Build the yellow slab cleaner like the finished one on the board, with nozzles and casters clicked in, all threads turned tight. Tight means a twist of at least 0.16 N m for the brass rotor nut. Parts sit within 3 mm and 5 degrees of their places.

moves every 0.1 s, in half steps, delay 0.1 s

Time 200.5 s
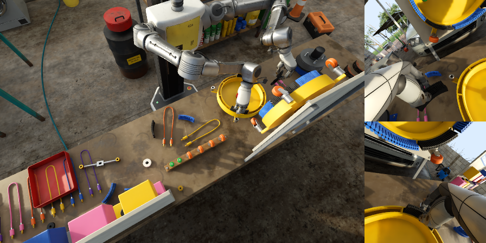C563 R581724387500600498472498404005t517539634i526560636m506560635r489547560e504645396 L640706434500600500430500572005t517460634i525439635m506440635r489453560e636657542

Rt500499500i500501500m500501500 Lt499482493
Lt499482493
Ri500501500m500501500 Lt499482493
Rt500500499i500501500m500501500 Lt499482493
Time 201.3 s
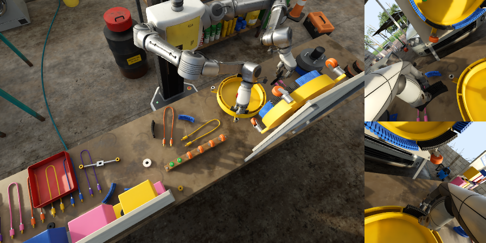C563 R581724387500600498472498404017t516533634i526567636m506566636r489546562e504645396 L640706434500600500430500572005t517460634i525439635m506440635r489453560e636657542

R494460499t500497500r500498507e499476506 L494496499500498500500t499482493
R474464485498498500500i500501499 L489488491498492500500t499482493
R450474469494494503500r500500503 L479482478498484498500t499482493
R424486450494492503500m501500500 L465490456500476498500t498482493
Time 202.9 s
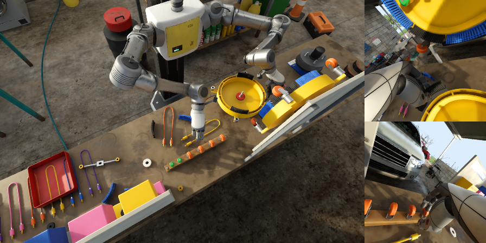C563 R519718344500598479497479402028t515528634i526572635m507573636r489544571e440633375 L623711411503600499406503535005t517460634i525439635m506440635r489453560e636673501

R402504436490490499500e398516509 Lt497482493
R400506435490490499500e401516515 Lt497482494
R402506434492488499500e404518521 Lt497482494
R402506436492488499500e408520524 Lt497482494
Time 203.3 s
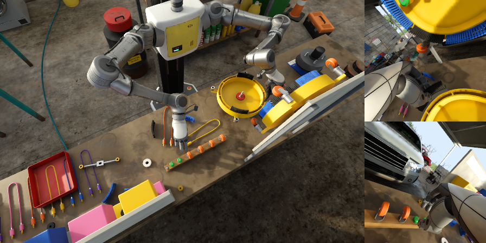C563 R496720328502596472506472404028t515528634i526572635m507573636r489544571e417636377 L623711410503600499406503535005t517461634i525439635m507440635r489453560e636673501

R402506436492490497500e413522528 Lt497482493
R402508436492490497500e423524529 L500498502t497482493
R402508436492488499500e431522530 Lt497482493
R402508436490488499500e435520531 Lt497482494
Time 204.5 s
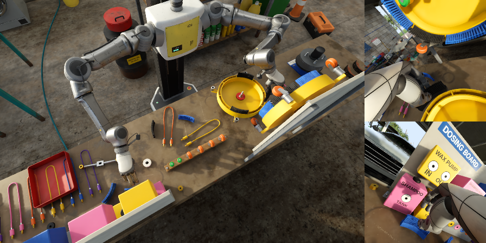C563 R437728288513590458527456414028t515528634i526572635m507573636r489544571e378653394 L623711410503600499406504535005t517460634i525439635m507440635r489453560e636673501

R480514482496496498500 Lt497482493
R491508493 Lt497482493
Lt497482493
Lt497482493
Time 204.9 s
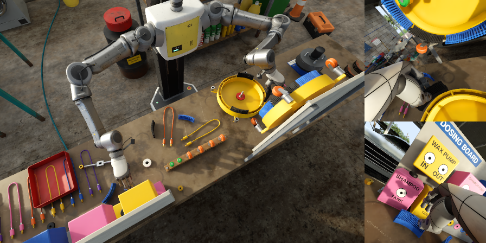C563 R433731285515589457529455415028t515528634i526572635m507573636r489544571e376661394 L623711410503600499406504535005t517460634i525439635m507440635r489453560e636673501

R502496502 Lt497482493
Lt497482494
Lt496482494
Lt496482493
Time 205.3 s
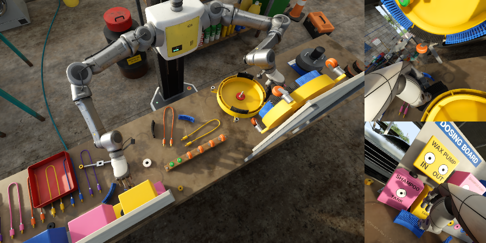C563 R433731285515589457528455416028t515528634i526572635m507573636r489544571e376661394 L623711410503600499406504535005t517461634i525439635m507440635r489453560e636673501

Lt496482493
R503496506 Lt496482493
R505494506 L503500506t496482493
Lt496482493
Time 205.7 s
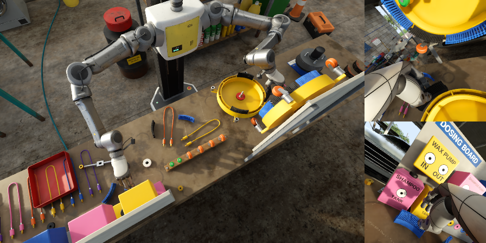C563 R434731285515589457529455416028t515528634i526572635m507573636r489544571e376661394 L623711410503600499406504535005t517461634i525439635m507440635r489453560e636673501

R502496504 L502498504t496482493
Lt496482493
Lt496482493
R500500502 L498500502500498496500t496482493e499494494
R502508498e504510498 L492508501502496480500t496482493e495484474
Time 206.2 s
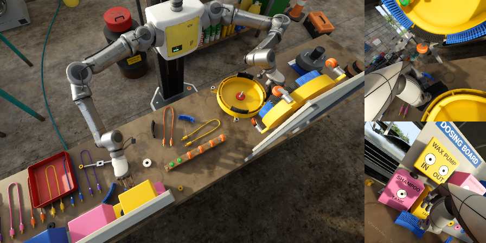C563 R434731285515589457529455416028t515528634i526572635m507573636r489544571e376660394 L623711411503600499406504535005t517461634i525439635m507440635r489453560e636673501

R505518493e515518486 L484516500504496465500t496482493e487476453
R508532485e518536482 L482520500504498465500t496482493e487476453
R508542483e516554484 L488526501503500473500t496482493e490488463
R506540485e517554486 L494524503502500486500t496482493e493492477
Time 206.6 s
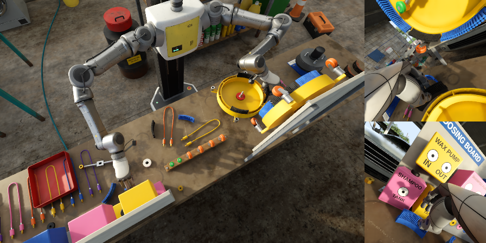C563 R435735283515589457529455416028t515528634i526572635m507573636r489544571e378665392 L622714410523597501408521533005t517461634i525439635m507440635r489453560e634668494

R507530489e515544488 L500522504t496482493e498494486
R505518493e513534491 L500518504t496482493
R504508496e511520493 L500510502500502502500t496482494
Re508514495 L498504500503504508500t496483494
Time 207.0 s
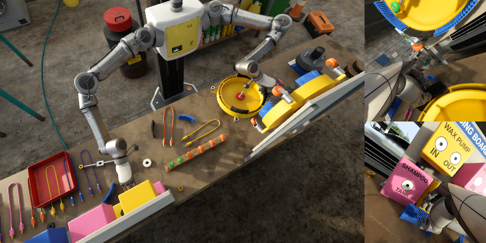C563 R436743280515589457528455416028t515528634i526572635m507573636r489544571e380673390 L621719410529596502410527533005t517461634i525439635m507440635r489453560e633667492

R500498502 L500502498504504514500t496482493
L506504497502502522500t496482493
L514506498501500528500t496482493
L516506502497500528500t496482493
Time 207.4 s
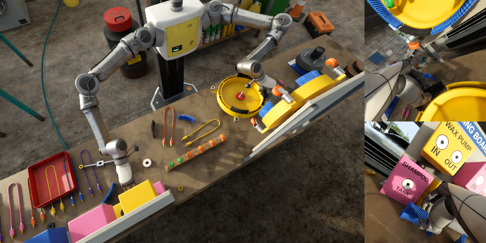C563 R436744279515589457529455416028t515528634i526572635m507573636r489544571e381675390 L621720410520598504408518536005t517461634i525439635m507441635r489453560e634666493

L513506505492500523500t496482493
L509506507491498513500t496482493
L505506508491498507500t496482493
L503510508494498503500t496482493
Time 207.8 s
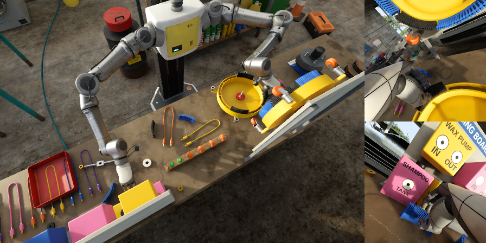C563 R436744279515589457529455416028t515528634i526572635m507573636r489544571e381675390 L623722410504600501406503535005t517461634i525439635m507441635r489453560e636666500

L503510506498498500500t496482493i499508497
L500508504t495482493
Lt495482493
Lt495482493
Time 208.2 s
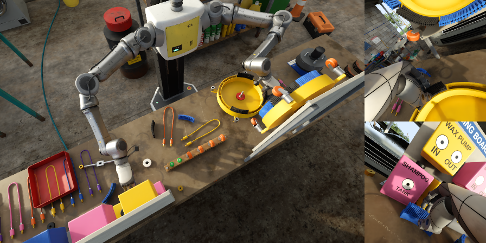C563 R436744279515589457528455416028t515528634i526572635m507573636r489544571e381675390 L624724410503600499406503534005t517461634i526439635m507441635r489453560e636668501

L500498502t495482493
Rt500502500i500499500m500497499 Lt497487496i499505498m499506498
R500496502t501505500i500496500m500494499 Lt499496499i500502499m500502499
Rm500495500 Lt500501500i500499500m500499500
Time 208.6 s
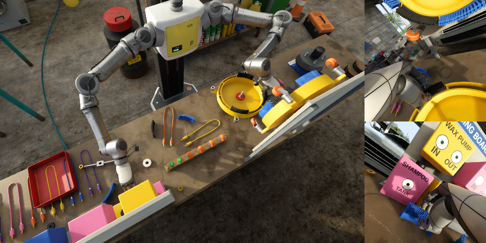C563 R436744279515589457529455416026t515529634i526572635m507571635r489544571e381675390 L624724410503600499406503534005t517461634i526439635m507440635r489453560e636668501

R502496502t501504500i500496500m500496500
Rt501504500i500496500m500496500 Li500499500m500499500
Rt501504500i500496500m500495500 Lt500500499i500499500m500499500
Rt501504500i500496500m500495500 L500498502500500498500t500503500i500496500m500497500
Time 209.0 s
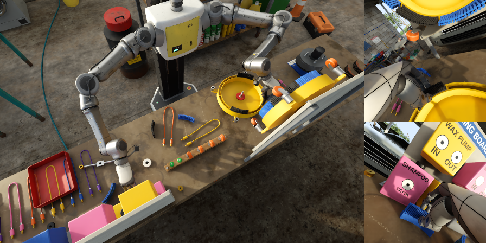C563 R436743279515589457528455416015t516535634i526566635m507565635r489544571e381674390 L624724410503600499406503534009t516463634i526437635m507439636r489453560e636668501

Rt501504500i500496500m500495500 L500492504t499507500i500493500m500491500r500502503
Rt500499500i500496500m499500500 L500486504t499509500i500491500m500489499r500503507
Ri500498500 L500472504t499506500m500492500r500503507
Rt501508498i499498499m499496498r500500499 L503462506500504502500r500501506
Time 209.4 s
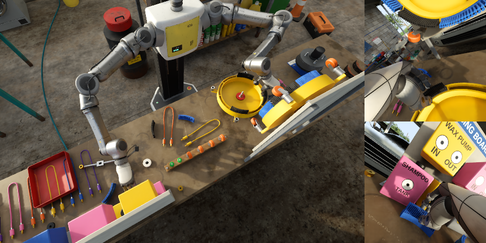C563 R436743279515589457528455416011t516536634i526563636m507562636r489544571e381674390 L624722410504600499406504534025t515470634i526429635m507429635r489456565e636667501

Rt502517495i498495498m500492497r500500497 L513466523500514502500r500500504
Rt502521493i498492497m500490496 L530478539500528500500r500500503
Rt502519493r500500497 L560498538500540502500e510476591
R500494504t501518493i498491496m499490495r500500497 L587512521500548502500
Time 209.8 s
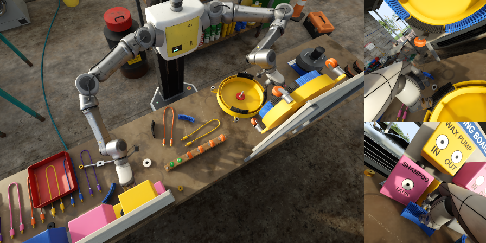C563 R436743279515589457529455416006t517539634i525562635m507561635r489544568e381674390 L628716415503600499412504547028t515472634i526427635m507427635r489457571e638663509

R500494502t501518493i498491497m499491496r500500497 L600518497500552502500
R502490500t501519493r500501497 L600518477500552502500
R500488500t501519493i499492498r500501497 L596518461500552502500
R500480502t501519493r500501497 L591518454498550500500
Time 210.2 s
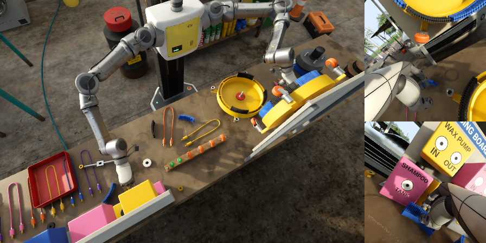C563 R436742279515589457529455416006t517539634i525561635m506559634r489544564e381674390 L648720413501600500436501577028t515472634i526427635m507427635r489457571e638661522

R500474504t501519493r500501497 L581520451498548500500
R503466506t501519493 L571520454498544500500
R508462519t501520493r500501498 L558522459498536500500
R520460536500498500500t501520493i499493497r500501499 L545522467498530500500
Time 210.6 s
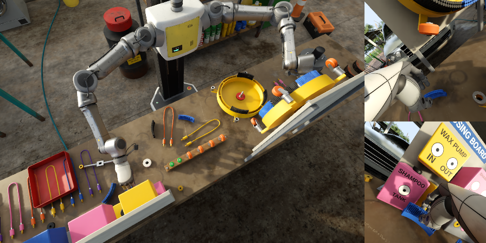C563 R437737280515589457528454416006t517538634i525561635m506559634r489545561e380669390 L664725402500600500465500594028t515472634i526427635m507427635r489457571e638663515

R536456554t501520493 L528522477500522498500
R552454569500498500500t501519493e500464502 L513518487500514498500e494510466
R565454581500498502500t501519493e503440508
R574458586500496502500t501519493e510440503 L502500502498502500500
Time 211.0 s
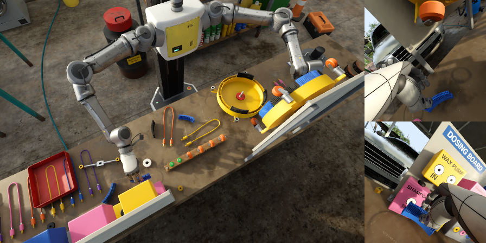C563 R446728292515589457530454416006t517539634i525561635m506559634r489546560e378657393 L670730398500600500479500598028t515472634i526427635m507427635r489457571e637666506

R582456586500496500500t501519493e514456498
R586464583502496500500t501519493e519474492 L500500502
R589466581t501519493e527480485
R591468580500496500500t500519493e530484481
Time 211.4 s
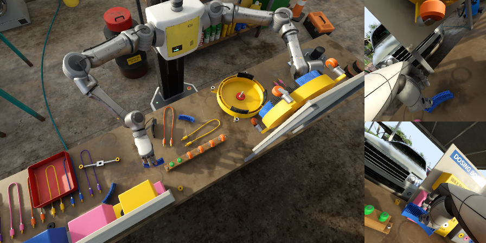C563 R464720309516589457532455417006t517539634i525561635m506559634r489546560e380647394 L670730398499600500480500598028t515472634i526427635m507427635r489457571e637666505

R593470580500496500500t500519493e539488474
R595474580500496500500t500519493m500493497e551490466
R595476578500496500500t500519493e560490463
R597476576t500519493e570490460
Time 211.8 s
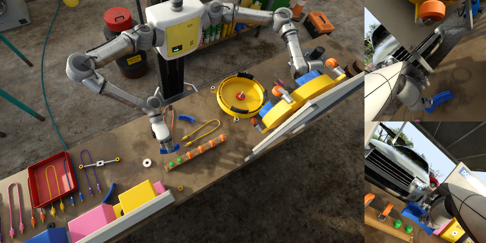C563 R484714326517589458534454418006t517539634i525561635m507559635r489546560e387644389 L670729397499600500480500598028t515472634i526427635m507427635r489457571e637666505

R597478574500496500500t500519493e580492459
R601480573t500519493e594490457
R600482571500496500500t500519493e604492460
R600484569t500519493e609492464
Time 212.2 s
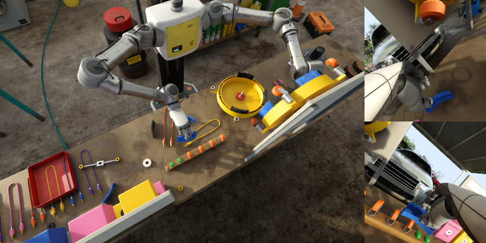C563 R506710341518589458535454418006t517539634i525561635m507560635r489546560e403642381 L670730397499600500480500598028t515472634i526427635m507427635r489457571e637666505

R602486569502496500500t500519493e618494471
R604486569t500519493e622494476
R604488567500496500500t500519493e623498484
R604488565t500519493e626496494
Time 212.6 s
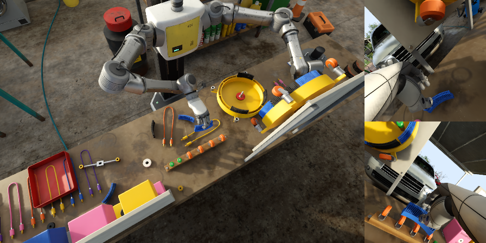C563 R528707356519589459537455419006t517539634i525561635m507560635r489546560e427640374 L670730398499600500480500598028t515472634i526427635m507427635r489457571e637666506

R604490563500496500500t500519493e623496503
R605492561t500519493e624500511
R605494559500496498500t500519493e621504519
R607496557t500519493i499494498e617508525
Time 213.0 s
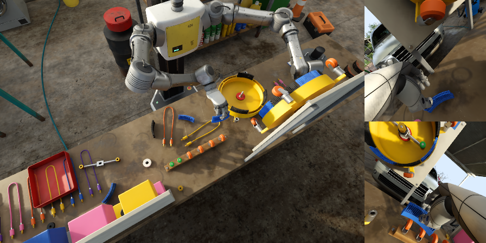C563 R552706368519589460539455420006t517539634i525561635m507560635r489546560e453639374 L670730398499600499480500598028t515472634i526427635m507427635r489457571e637666506

R609496554500496498500t500520493e614512532
R609498554500496500500t500519493e611516538
R608500550t499519493e605518543
R608502546500496498500t499519493e600522547
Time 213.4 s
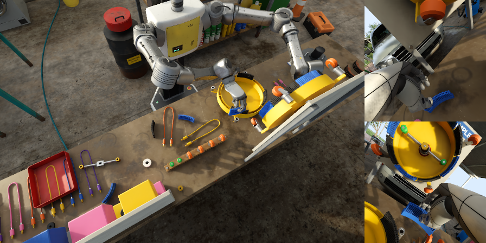C563 R576706380520589460541455421006t517539634i526561635m507560635r489546560e478640381 L670730398499600499480500598028t515472634i526427635m507427635r489457571e637666506

R605504543t499519493e592524550
R594508536500496498500t499519493e582530549
R579508525498496498500t499519493e565528543
R562510517t499519493e550530535
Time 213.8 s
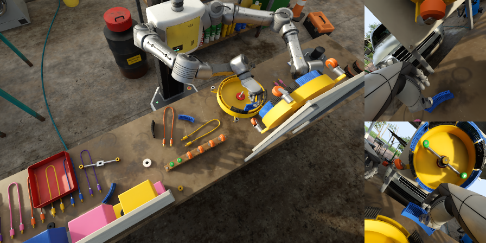C563 R598708388520590460543455421006t517539634i526561635m507560635r489546560e498644391 L670730398499600499480500598028t515472634i526427635m507427635r489457571e637666506

R542514512t499519493e533524525
R525514505500498498500t499519493
Rt499519493
R498500498t499519493
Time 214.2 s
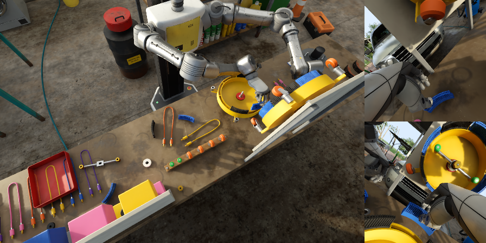C563 R607711391521589460544455422006t517539634i526561635m507560635r489546560e506649397 L670730398499600499480500598028t515472634i526427635m507427635r489457571e637666506

Rt499519493
Rt499519493
Rt499519493
Rt499519493
R496498498t499519493 L496496500
R494498497t499519493 L494496501
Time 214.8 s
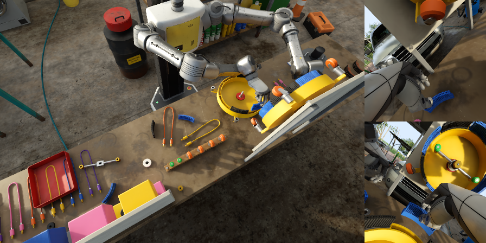C563 R607711390521589460544455422006t517539634i526561635m507560635r489546560e506649397 L670730398499600499480500598028t515472634i526427635m507427635r489457571e637666506

Rt499519493
Rt499519493
R496498502t499519493
Rt499519493
R496498500502500500500t499519493 L496500500
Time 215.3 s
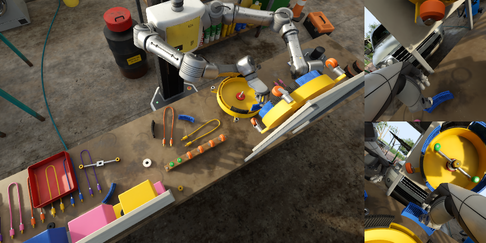C563 R607711390522589460543455422006t517539634i526561635m507560635r489546560e506649397 L670730398499600499480500598028t515472634i526427635m507427635r489457571e637666506

R498496500506496501500t499519493 L496510500
R498496500511494505500t499519493 L496524502502500498500
R498498500517490506500t499519493 L496538502
R498498500519488508500t499519493 L494544503
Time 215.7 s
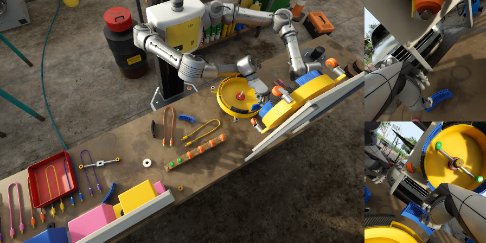C563 R607711390520592466547460421006t517539634i526561635m507560635r489546560e505649396 L670733398500600500480500598028t515472634i526427635m507427635r489457571e637667505

R498496500517490506500t499519493 L494542503
R496498504504494504500t499519493 L496532502
R493508511480500500500t499519493e520506516 L498522502
R494518517463502496500t498519493e533508529 L498510502
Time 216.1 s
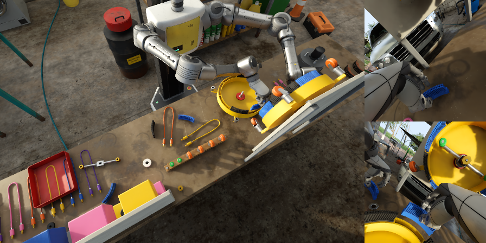C563 R607712391519595473553467422006t517539634i526561635m507560635r489546560e502648393 L670742398500600501480499598028t515472634i526427635m507427635r489457571e637672505

R496524519465500496500t498519493
R495526513475498497500t498519493i499494498 L496498500
R494526505t498519493
R496520500t498519493
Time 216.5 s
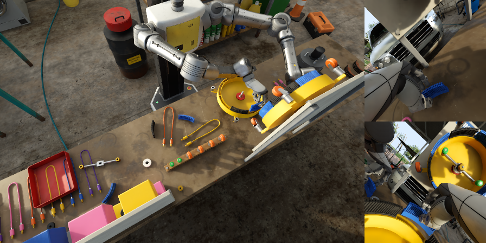C563 R607717393521586453552450431006t517539634i526561635m507560635r489546560e508650398 L670743398500600500480500598028t515472634i526427635m507427635r489457571e637673504

R496514498t498519493
R498508502t498519493
R501504506506498503500t498519493
R502502504513496507500t498519493
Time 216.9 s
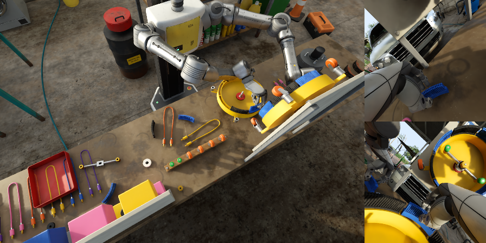C563 R607720393521586454552450431006t517539634i526561635m507560635r489546560e508653398 L670743398500600500480500598028t515472634i526427635m507427635r489457571e637673504

R503502494521498510500t498519493
R503502488527500509500t498519492e493498493
R501504488529500505500t498519492
R497502490522500498500t498519493
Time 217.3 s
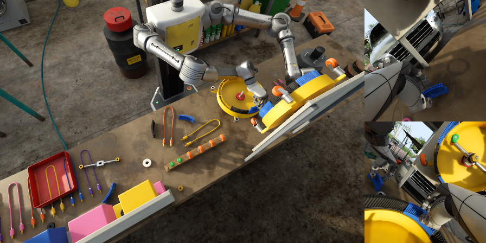C563 R608722392515594469556466424005t517539634i526561635m507559635r489546560e507653396 L670743398500600500480500598028t515472634i526427635m507427635r489457571e637673504

R493504493513500493500t498519493
R494504497507502493500t498519493
R494510497t498519493
R496510498500502498500t498519493
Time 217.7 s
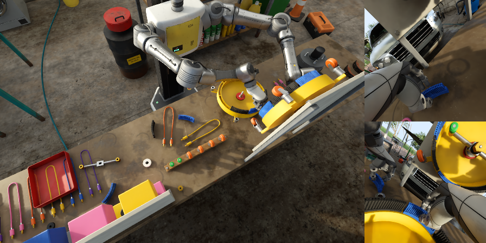C563 R607723391518596478554471421005t517539634i526561635m507560635r489546560e503655393 L670743398500600500480500598028t515472634i526427635m507427635r489457571e637673504

Rt498519493
Rt498519493
R496498500t498519493
Rt498519493
Rt498519493
Rt498516494i499495498m499494497 Lm500501500
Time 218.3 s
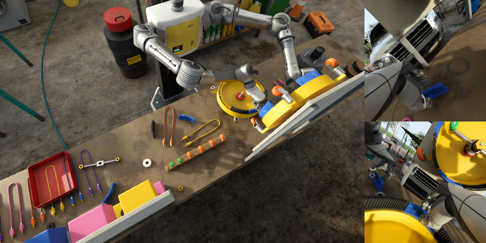C563 R607725390519596477553471421006t517539634i526561635m507560635r489546560e503656393 L670743398500600500480500598028t515472634i526427635m507427635r489457571e637673504

Rt499507498i500498499m500497499 Lt501496500i500504500m500505500
Rt500499500i500501500m501500500 L496496502
Rm500501500 Lt501496500i500504500m500505500
R496496500i500501500 Lt500497500i500504500m500505500
R496494500t500500499i500501500m500501500 Lt500497500i500504500m500505500
